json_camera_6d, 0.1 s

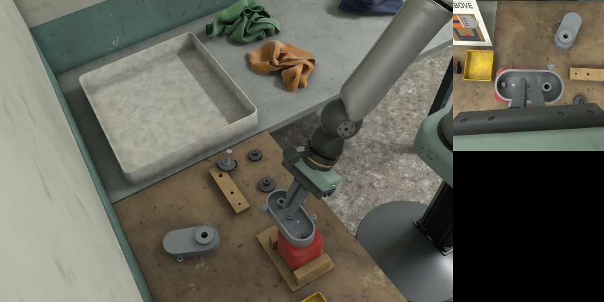R 136 115 908, -34 78 52, -58 -61 53, 7. Camera 987, -9 -61 -79
{"arm": {"position": [0.136, 0.115, 0.908], "rotation": [-0.737, 0.123, -0.665, -0.584, -0.612, 0.534], "gripper": 0.007}}

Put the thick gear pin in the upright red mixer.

{"arm": {"position": [0.136, 0.116, 0.910], "rotation": [-0.740, 0.128, -0.660, -0.584, -0.610, 0.536], "gripper": 0.000}}
